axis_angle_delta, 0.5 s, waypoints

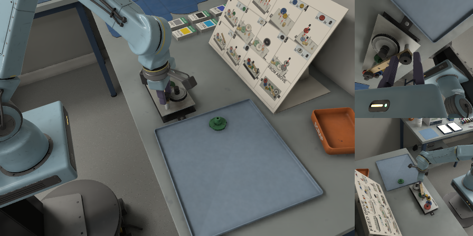R 501 -129 84, 0 0 -100, -62 -78 0, 34. Base. Camera 396 -674 589, 16 67 -73, 92 -36 -12

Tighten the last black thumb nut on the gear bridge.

position: 0.9 -0.3 0.0; rotation: -0.01 0.00 1.00 37.5
base: 0.0 0.0 0.0
